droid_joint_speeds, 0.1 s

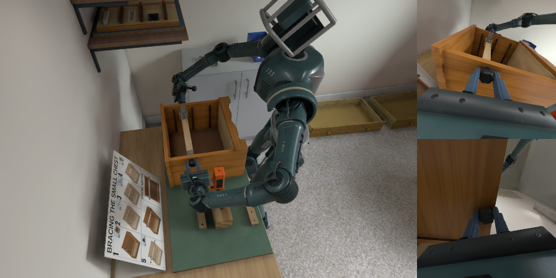R joints 70 26 -106 46 7 84 130, 513 -68 980, -26 97 1, -33 -10 94, 29. L joints 60 80 -94 86 -2 64 -117, 415 317 980, 24 -94 -22, -96 -26 7, 29. Torso joints 453. Base. Camera 297 946 1850, 5 -67 -75, -100 -8 0

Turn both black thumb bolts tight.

[0.01, 0.00, 0.00, 0.01, 0.00, 0.00, 0.00, 0.78, 0.01, 0.00, 0.00, 0.00, 0.00, 0.00, 0.01, 0.78, -0.002, 0.000, 0.000, 0.00]
